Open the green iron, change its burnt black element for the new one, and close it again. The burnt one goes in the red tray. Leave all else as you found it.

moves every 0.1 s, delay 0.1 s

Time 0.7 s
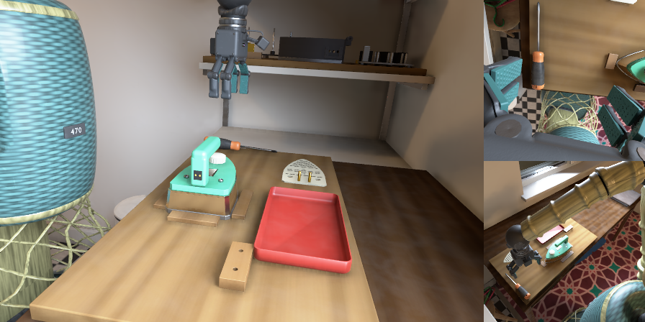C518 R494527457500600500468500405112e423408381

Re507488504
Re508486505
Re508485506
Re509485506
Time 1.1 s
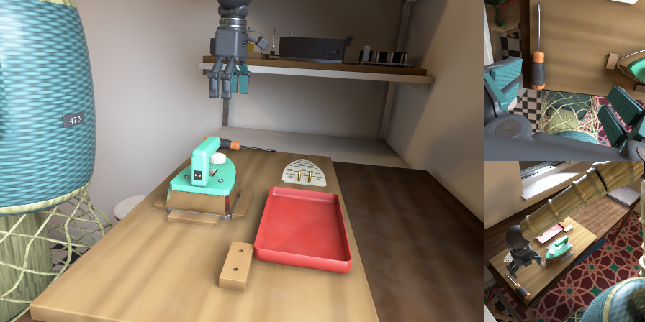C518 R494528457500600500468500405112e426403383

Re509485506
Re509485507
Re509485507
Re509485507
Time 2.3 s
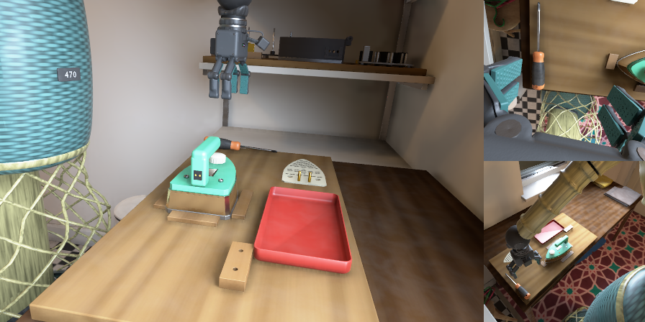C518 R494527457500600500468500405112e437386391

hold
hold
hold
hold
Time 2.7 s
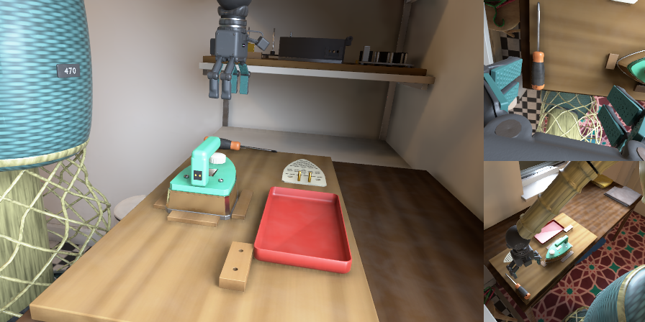C518 R494528457500600500468500405112e438385392

R500495494500505500460
R499491487500511500460
R498492478500518500460
R498496471500524500460
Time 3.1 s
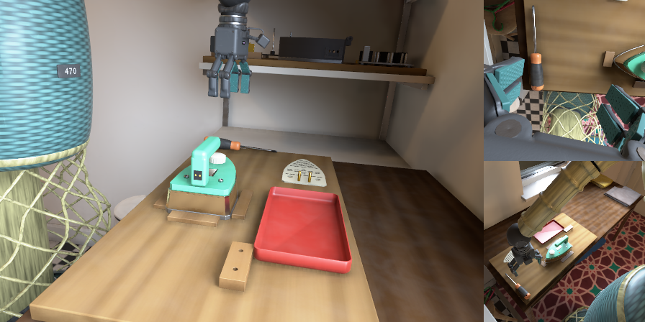C518 R494526455500600500463500407108e435383391

R499498468500527500470e485489497
R499499466500528500500e486490497
R498500465500528501500e486491499
R498500465500528501500e486492501
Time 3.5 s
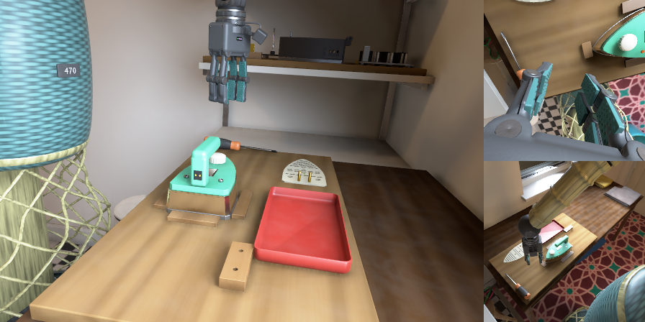C518 R493525440501600500428500431046e429378390

R498499466499529500500e486492502
R499499466499529500500
R498500466499528500500
R498501466500528500500
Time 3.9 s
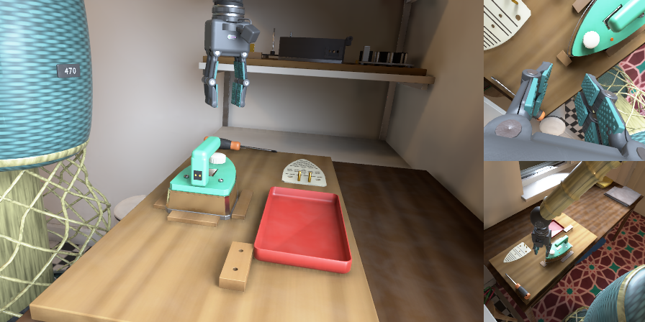C518 R492524425500600500405500468046e423375390

R499502468500526500500
R499504472499523500500
R499507480499516500500
R499508489499509500500
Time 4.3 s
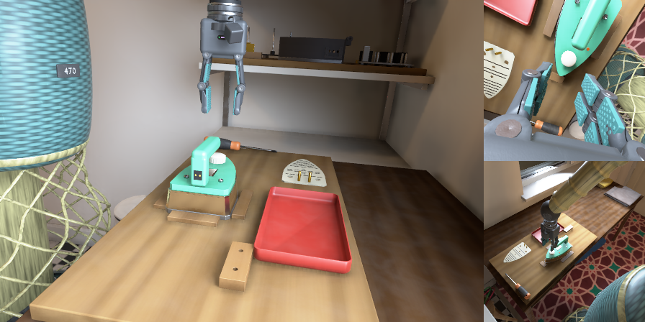C518 R491525412500600501400500503046e420373391

R500506495499505500500
Re502501498
R500500501500500500500
hold
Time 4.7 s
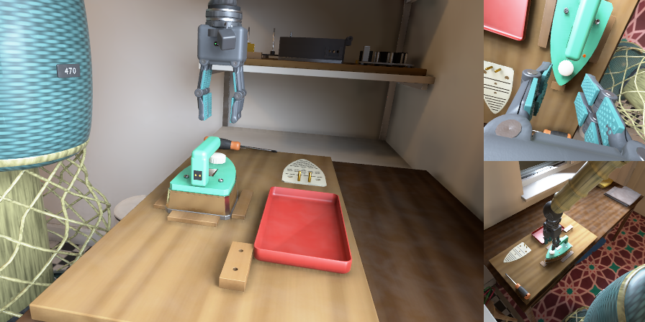C518 R491528408500600500401500516046e421374392

R500501500
R499509500
R499520499
R499532499
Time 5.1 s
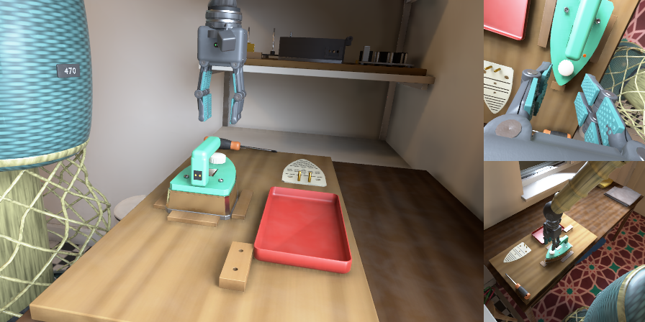C518 R491530408500600500401500516046e422374391

R499538499
R499534500500500499500
R499526500
R499515500
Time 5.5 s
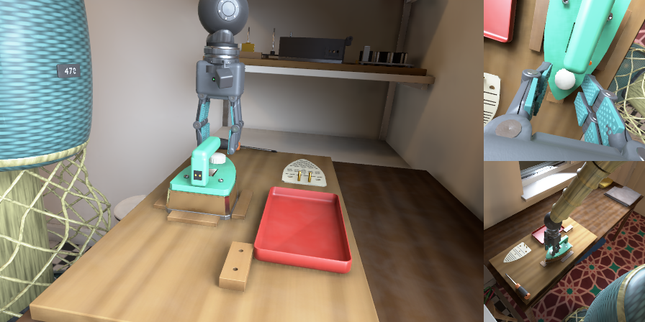C518 R491544407500600500401500516046e433381394

R499507500
hold
hold
R500500501499500500460
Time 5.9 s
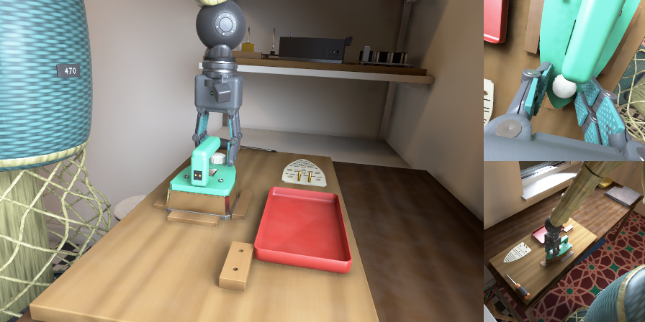C518 R490549407501600500401501516046e437384395

R500500501500500500460
R500499500500500500460
hold
R500499500
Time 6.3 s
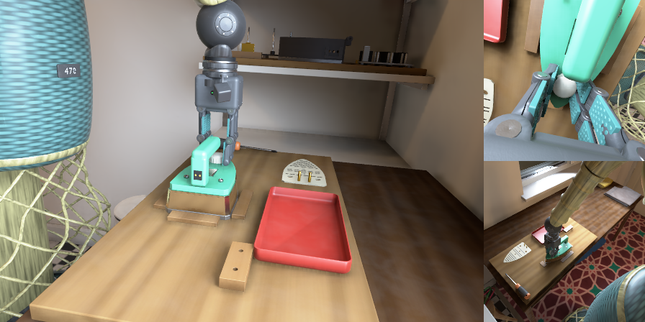C518 R490549407501600500401501516029e437384396

R500493501
R500488500
R500490500
hold
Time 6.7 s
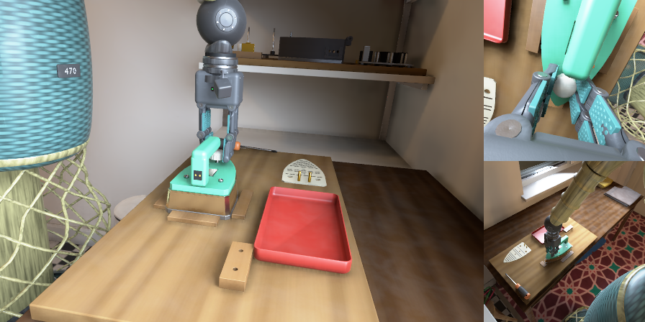C518 R490546407501600499401501516029e435382396

hold
hold
R499489500
R499477500e482488492
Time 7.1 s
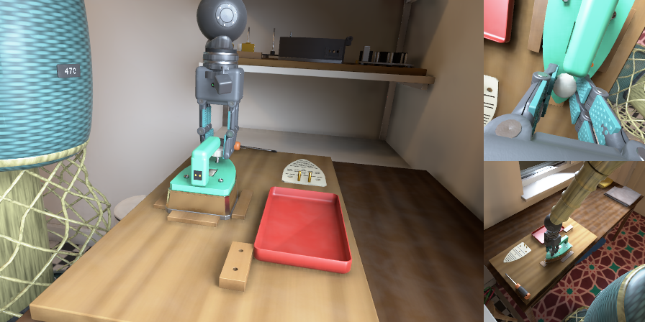C518 R491545407501600499401501516029e434382396

R499465500
R502459500
R513468500
R525485500
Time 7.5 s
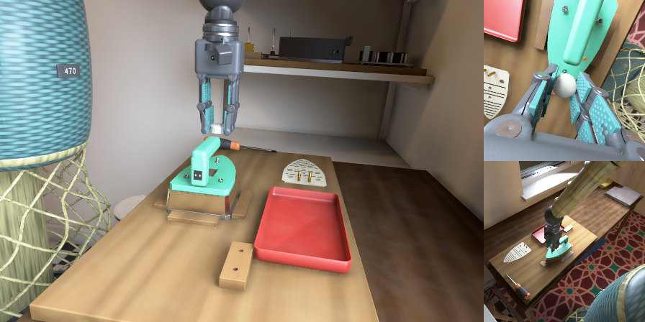C518 R490534407501600499401501516029e423375393

R535508500
R539525500e538524498
R535536500
R528542499
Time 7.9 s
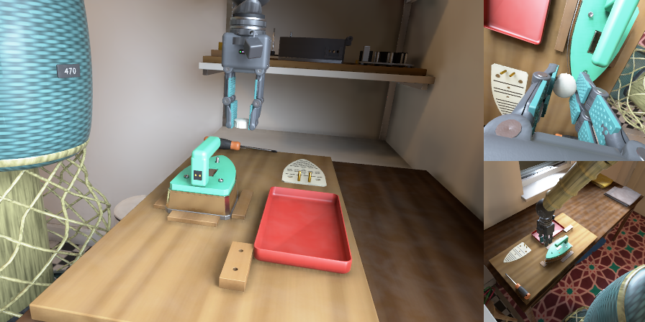C518 R504532407500600499401500516029e431380392

R519547499
R512548500
R506542500
R502532500e520520501
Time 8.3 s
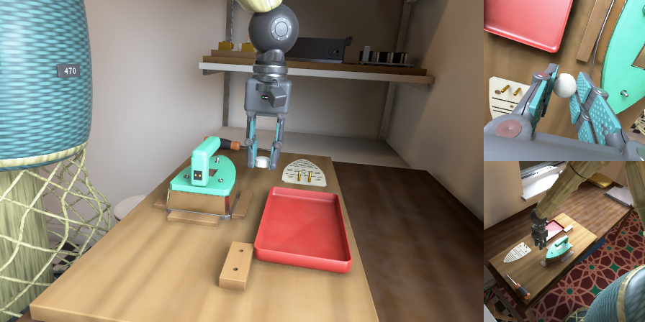C518 R513549407500600500401500516029e448394394

R500519500e512512498
R499510500e506506500
Re502502501
hold
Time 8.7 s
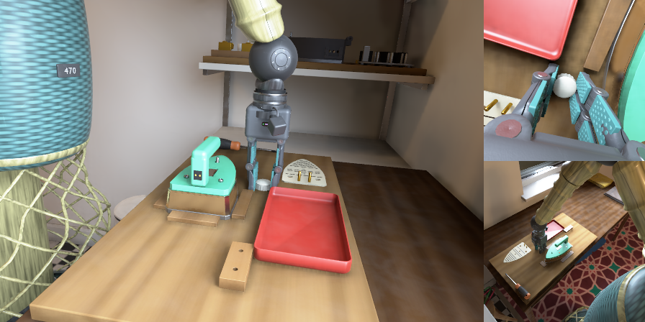C518 R514562406501600499401501516029e454400394

hold
R500501500500500500517
hold
hold
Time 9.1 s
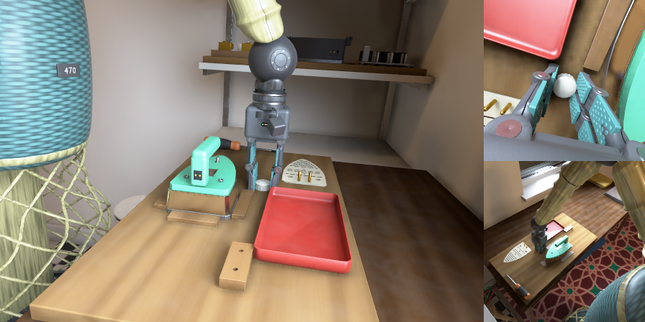C518 R514562407501600499401501516030e454400394

hold
R500499500
R500490501
R499478502500498500500
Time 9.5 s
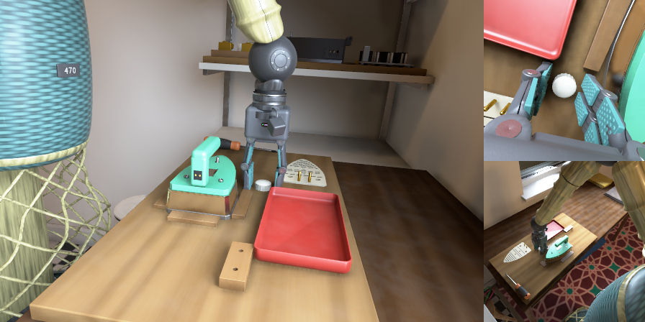C518 R514562407501600499401501516046e454400394

R495469511500492500500
R491469521501486500508
R488479530500480500500
R486490536500475500500
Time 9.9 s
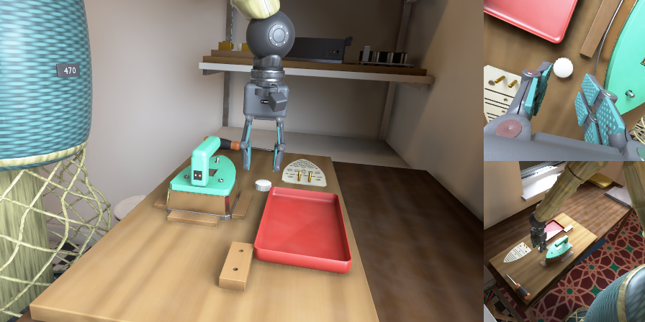C518 R512552410501600500400501508046e447392394

R484497540500473501500
R484499540500473501500e499500505
R484499540500473500500e500501504
R484499540501473500500e501501506
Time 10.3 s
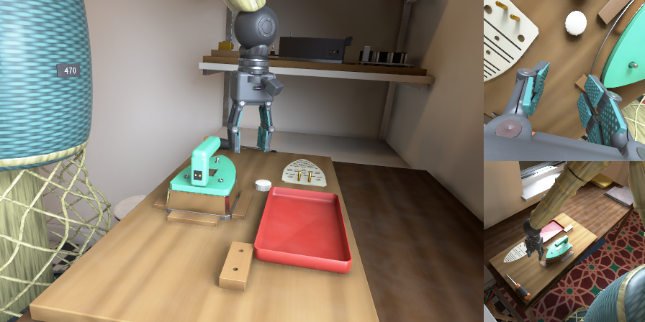C518 R506548426501600500404500471054e445390398

R484499540501473500500e502502507
R483500540500473501500
R483499539500474501500
R484499540501473500500
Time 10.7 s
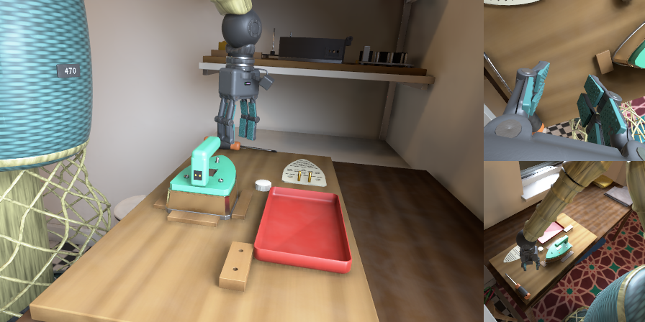C518 R498547446500600500428500431054e445391402

R484499539501473500500
R484500539500474500500e507507507
R485500537500475500500e511510502
R487502532501478501500e515514495
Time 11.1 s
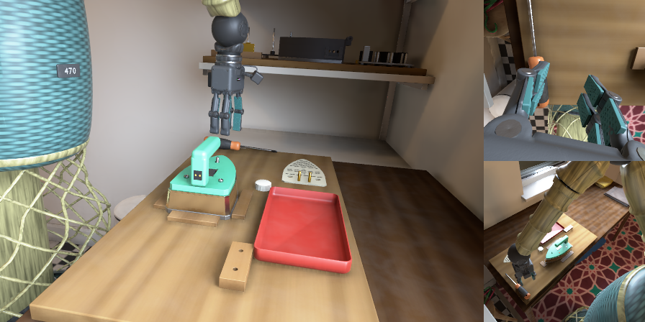C518 R491547463501600499462500408054e447393407

R491504523501484501500e513513496
R494506515500490500500e509510501
R497503508500495500500e504504502
Re501501500
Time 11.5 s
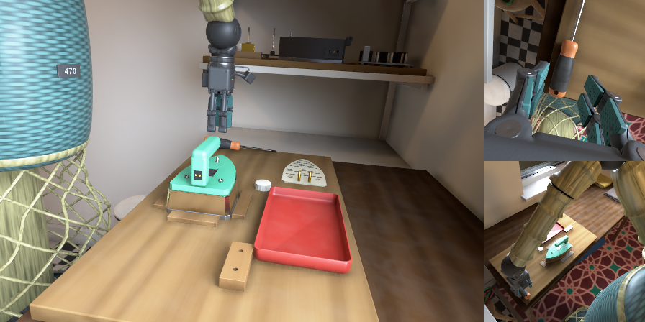C518 R487549474500600499486499401054e452398407

hold
hold
R500511499
R501522499e513514502
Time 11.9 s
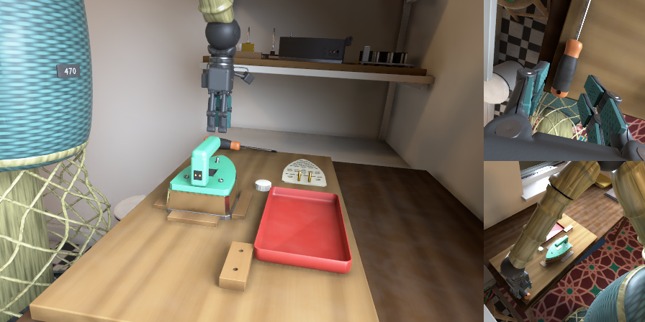C518 R487549475500600500488500401054e452398407

R501528499e519520499
R501526499e515517503
R499517500e507509507
R499507501500500499500e502503504
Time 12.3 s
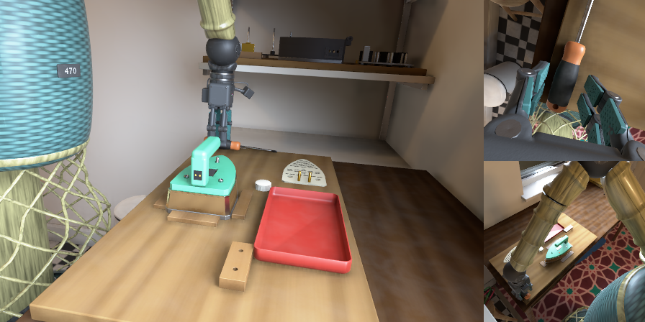C518 R487560474499600500488500401054e458405408

R500502499e500500501
hold
R500500500
R500499501500500500460
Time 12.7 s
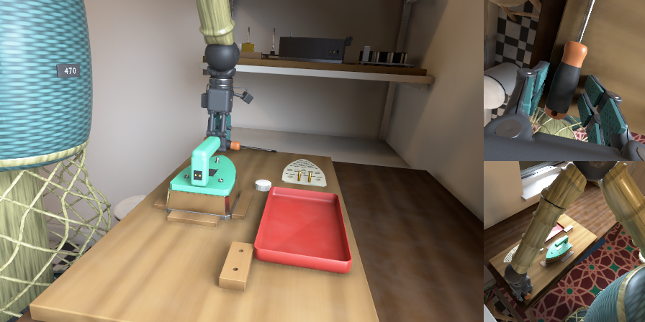C518 R487562474500600500488500401054e459406409

R500499501500500500460
R500500500500500500460
R500500500500500500468
R500498500
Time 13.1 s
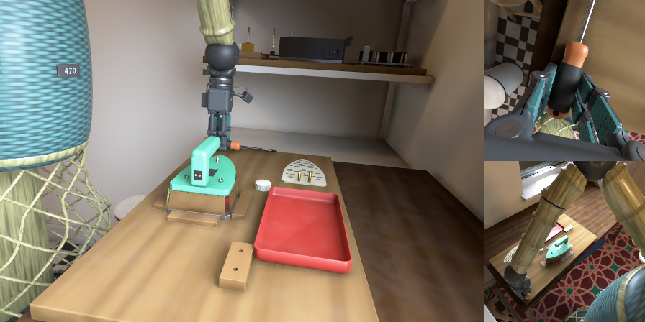C518 R487562474500600500488500401032e459406409

R499489499
R497478497500500501500
R489473486501500506500
R481473473502500512500
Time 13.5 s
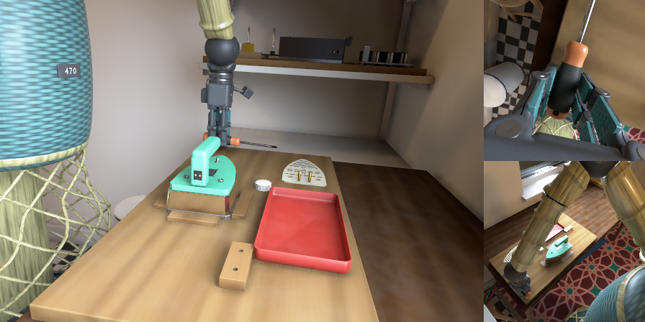C518 R487557474499600500488500401032e457404406

R476477463502501516500e505510427
R472481460502501518500e504515426
R470482461502501518500e501517431
R471482460502501518500e497517436
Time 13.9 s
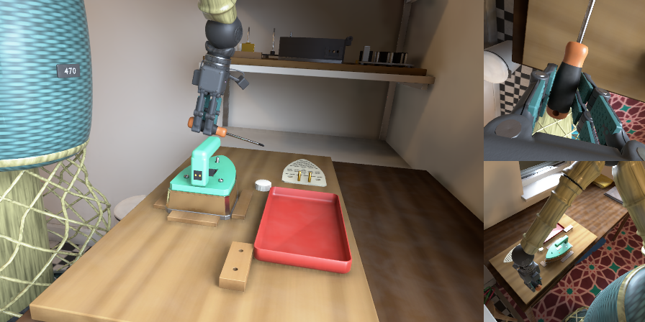C518 R478547462483598503487500401032e457406378

R471482459502501519500e494518441
R471483460502501519500e491518445
R474485464502500517500e490517453
R477488469501500515500e492515462
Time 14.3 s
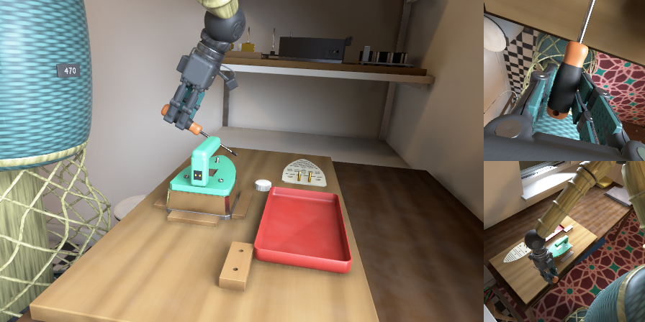C518 R464539442455589508484501401032e454412351

R483494477501500511500e495512474
R489500485500500507500e498510484
R495501493500500504500e500506493
Re501502499
